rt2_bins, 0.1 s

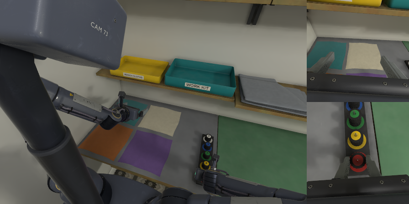R 338 -306 56, 57 -1 -82, -1 -100 0, 37. L 452 104 283, 90 -6 -44, -7 -100 0, 110. Base. Camera -117 -180 819, 74 24 -62, 32 -95 1

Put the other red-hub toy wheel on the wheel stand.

0 128 128 128 128 128 128 190 128 128 128 128 128 128 0 128 128 128
